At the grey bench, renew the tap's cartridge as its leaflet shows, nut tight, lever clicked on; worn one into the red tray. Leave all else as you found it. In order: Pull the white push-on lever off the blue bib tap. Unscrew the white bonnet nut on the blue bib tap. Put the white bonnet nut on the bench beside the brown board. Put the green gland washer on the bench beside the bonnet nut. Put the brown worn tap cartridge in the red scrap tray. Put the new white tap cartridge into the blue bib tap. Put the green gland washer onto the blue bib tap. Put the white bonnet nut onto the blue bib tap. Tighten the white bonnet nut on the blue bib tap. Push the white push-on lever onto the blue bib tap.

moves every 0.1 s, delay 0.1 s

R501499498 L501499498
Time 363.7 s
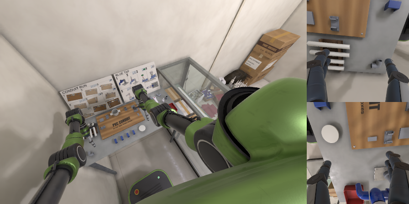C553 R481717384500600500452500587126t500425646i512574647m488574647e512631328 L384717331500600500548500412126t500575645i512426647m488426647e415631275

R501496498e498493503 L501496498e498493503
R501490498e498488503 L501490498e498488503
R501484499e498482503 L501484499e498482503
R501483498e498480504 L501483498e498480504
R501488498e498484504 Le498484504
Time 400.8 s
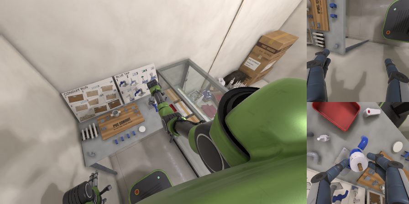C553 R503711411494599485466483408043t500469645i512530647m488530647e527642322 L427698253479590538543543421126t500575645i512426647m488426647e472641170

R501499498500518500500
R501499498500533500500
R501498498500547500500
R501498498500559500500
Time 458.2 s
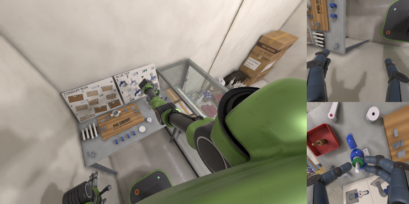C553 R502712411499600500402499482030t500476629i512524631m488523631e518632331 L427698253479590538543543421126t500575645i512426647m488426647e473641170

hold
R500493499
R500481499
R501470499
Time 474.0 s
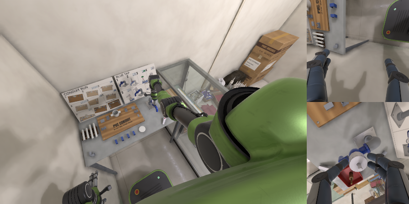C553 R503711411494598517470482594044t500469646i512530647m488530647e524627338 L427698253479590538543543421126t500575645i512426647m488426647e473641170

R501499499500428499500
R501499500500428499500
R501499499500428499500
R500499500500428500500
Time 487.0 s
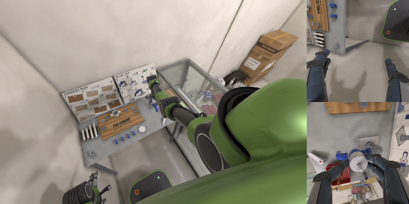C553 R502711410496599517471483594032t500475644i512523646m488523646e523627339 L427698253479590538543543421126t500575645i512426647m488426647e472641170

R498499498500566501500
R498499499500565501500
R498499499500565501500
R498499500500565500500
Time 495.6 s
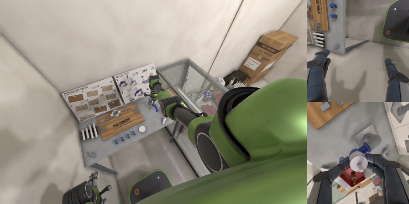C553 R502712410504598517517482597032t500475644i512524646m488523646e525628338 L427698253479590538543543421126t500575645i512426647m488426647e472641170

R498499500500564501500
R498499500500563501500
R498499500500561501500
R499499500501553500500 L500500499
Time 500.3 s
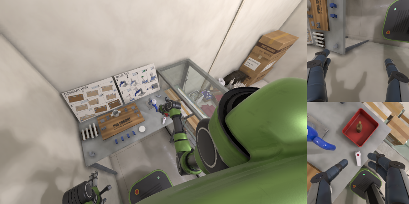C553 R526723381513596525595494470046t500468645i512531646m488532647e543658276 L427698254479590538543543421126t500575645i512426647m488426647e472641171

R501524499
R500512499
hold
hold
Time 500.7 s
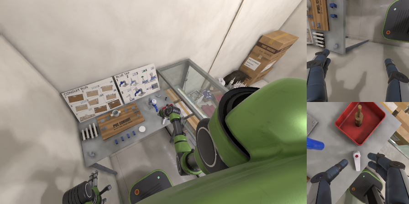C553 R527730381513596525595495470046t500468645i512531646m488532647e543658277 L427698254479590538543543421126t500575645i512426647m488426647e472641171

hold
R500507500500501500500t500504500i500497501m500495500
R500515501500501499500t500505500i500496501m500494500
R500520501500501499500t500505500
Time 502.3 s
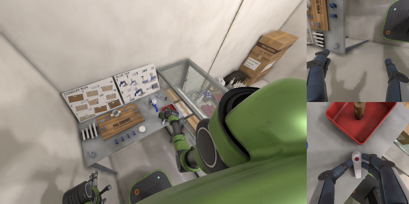C553 R527740381515596525595494469014t500483645i512515647m488513647e542658280 L427698254479590538543543421126t500575645i512426647m488426647e472641171

Rt500528485m500479489
Rt500527486i500477489
Rt500526487m500478489
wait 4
R500500500
hold
hold
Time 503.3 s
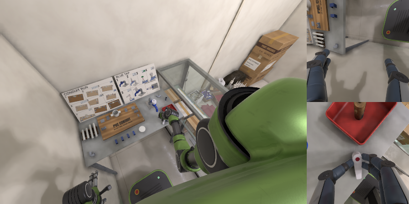C553 R527740381515596525595494469013t500484644i512515647m488513647e542658280 L427698254479590538543543421126t500575645i512426647m488426647e472641171

hold
R500491499
R500480499
R500462499
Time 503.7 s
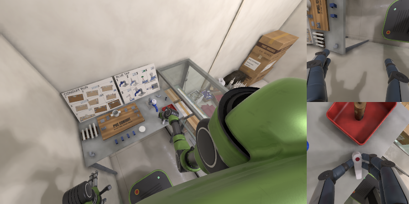C553 R527738381515596525595494469013t500484644i512515647m488513647e542658279 L427698254479590538543543421126t500575645i512426647m488426647e472641171

R500448500
R499437502499499500500
R496434505498496501500
R489434513496489501500
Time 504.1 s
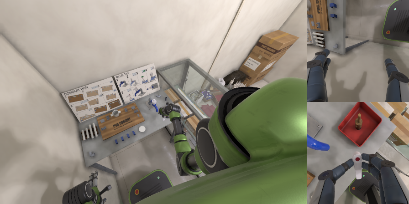C553 R526718382514596525595494471013t500484644i512515647m488513647e542658277 L427698254479590538543543421126t500575645i512426647m488426647e472641171

R481438523493481501500
R472449535490472501500
R466461545487465500500
R461476550485461499500
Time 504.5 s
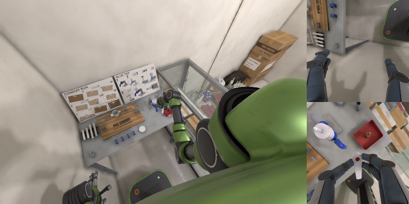C553 R517700392507598518600493500013t500484644i512515647m488513647e540655297 L427698254479590538543543421126t500575645i512426647m488426647e472641171

R460485551485460498500
R465492542488466498500
R474494530491475498500
R485496516495485499500
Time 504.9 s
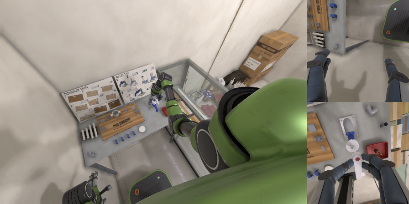C553 R505696407505600505591494542013t500484644i512515647m488513647e534640326 L427698253479590538543543421126t500575645i512426647m488426647e472641170

R493497507498492499500
hold
R499499499500499500500
hold
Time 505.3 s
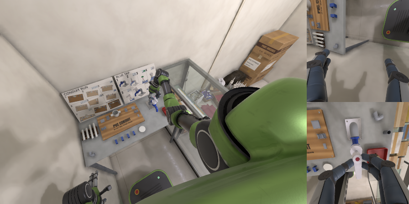C553 R503696409505600503587494548013t500484644i512515647m488513647e532636331 L427698253479590538543543421126t500575645i512426647m488426647e472641170

hold
hold
R499502499504499496500
R499505498507499492500
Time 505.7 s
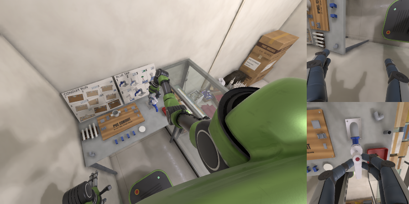C553 R503696409506600504587493549013t500484644i512515647m488513647e532636331 L427698253479590538543543421126t500575645i512426647m488426647e472641170

R499510497507499492500t500525488i500476488
R500512497
R500514498
R500516498
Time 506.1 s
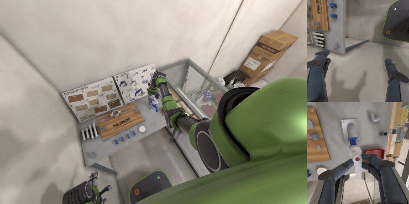C553 R503700409513599510586484549013t500484644i512515646m488513647e530638328 L427698254479590538543543421126t500575645i512426647m488426647e472641171

R500516499
R500514499
R500510499
hold
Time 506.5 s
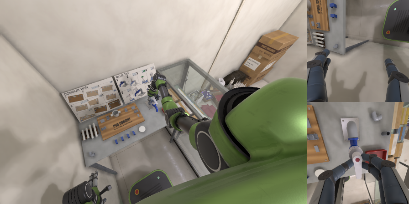C553 R503704410513599510586484549013t500484644i512516646m488513646e530638329 L427698254479590538543543421126t500575645i512426647m488426647e472641172

hold
hold
R501504500
R501500500t500525487i500477490
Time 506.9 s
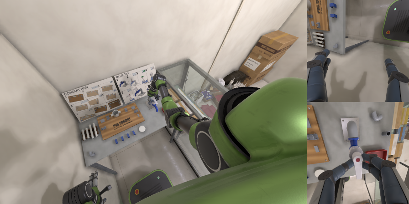C553 R503704410513599510586484549013t500485643i512516646m488513646e530638329 L427698254479590538543543421126t500575645i512426647m488426647e472641172

R501497500
R500494500
R500494500
R500494500501500500500
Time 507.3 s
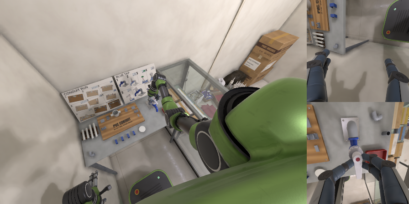C553 R503703408513599509586484549013t500485643i512516647m488513646e530638328 L427698253479590538543543421126t500575645i512426647m488426647e472641170

hold
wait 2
Rt500520491i500482492m500483492
Rt500507498i500494498m500494498
Rt500499500i500501500m500501500
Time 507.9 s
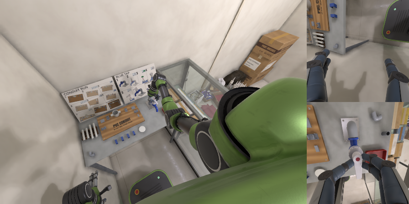C553 R503703408513599510586484549013t500484644i512516647m488513646e531639327 L427697253479590538543543421126t500575645i512426647m488426647e472641170

Rt500498500i500502500m500502500
Rt500498500i500504500m500503500
Rt500497500i500505500m500504500
Rt500486500i500513500m500515500
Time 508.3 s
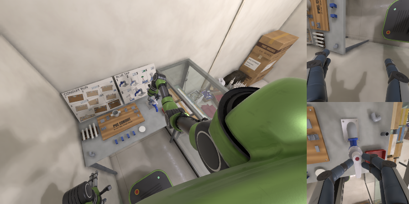C553 R503702409513599510586484549019t500481644i512519647m488516647e530638328 L427698253479590538543543421126t500575645i512426647m488426647e472641171

Rt500478501i500519500m500521500
Rt500483501i500516500
hold
Rt500498500
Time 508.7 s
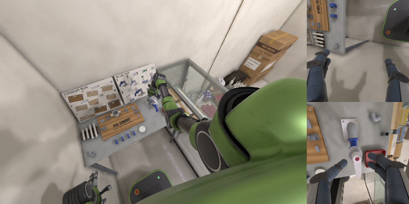C553 R503702409513599510586484549058t500461645i512537647m488536647e530638328 L427698253479590538543543421126t500575645i512426647m488426647e472641170

hold
R500497499
R500487499m500501500
R501472497501500500500
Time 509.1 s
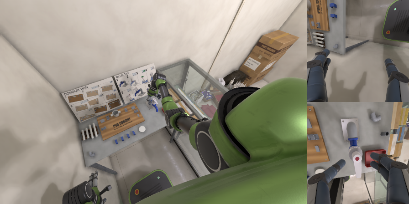C553 R503700409513599510586484549059t500461645i512538647m488537647e530638328 L427698253479590538543543421126t500575645i512426647m488426647e472641170

R503453490504500501500
R505442482507500502500
R506445478508500502500
R506457480507500502500
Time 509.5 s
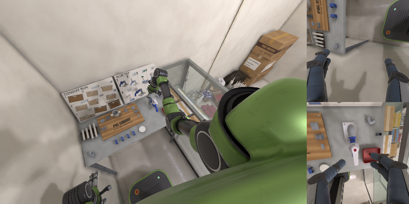C553 R504684405511598517586482548059t500461645i512538647m488538647e532643321 L427698253479590538543543421126t500575645i512426647m488426647e472641170

R504474486505500501500
R502487493
hold
hold
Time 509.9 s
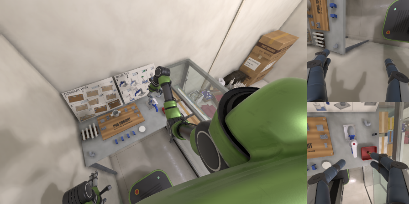C553 R505677402510597521586481547059t500461645i512538647m488538647e533645318 L427698254479590538543543421126t500575645i512426647m488426647e472641171

hold
hold
R500498498
hold
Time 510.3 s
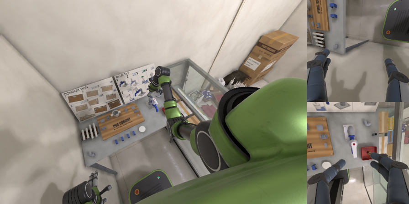C553 R505677402510597521586481547059t500461645i512538647m488538647e533645318 L427698253479590538543543421126t500575645i512426647m488426647e472641170

hold
R500499499
hold
hold
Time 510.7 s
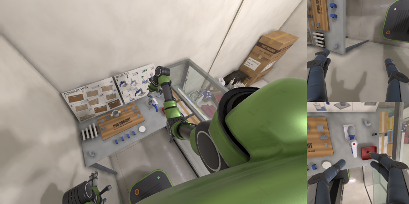C553 R505677402510597521586481547059t500461645i512538647m488538647e533645318 L427698254479590538543543421126t500575645i512426647m488426647e472641171

hold
hold
hold
hold
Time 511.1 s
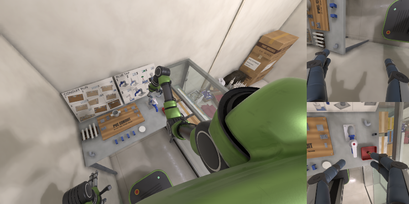C553 R505677402510597521586481547059t500461645i512538647m488538647e533645318 L427698254479590538543543421126t500575645i512426647m488426647e472641171

done
